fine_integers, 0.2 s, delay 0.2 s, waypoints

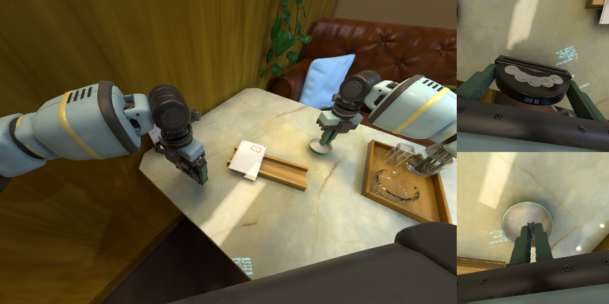R 549 -451 50, -3 -2 -100, -17 -99 2, 9. L 514 47 75, 4 1 -100, -72 -69 -3, 107. Base. Head -12 49. Camera 225 -16 452, 65 -13 -75, -20 -98 0
54897,-45074,5042,31127,-2636,-435,865,51362,4704,7533,-28710,12284,-472,10672,0,0,0,-2011,8493

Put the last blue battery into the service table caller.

54690,-40760,9175,30486,-4936,-1596,0,49419,4738,11387,-26404,15209,-1414,9675,-7,-6,-1,-2044,8500
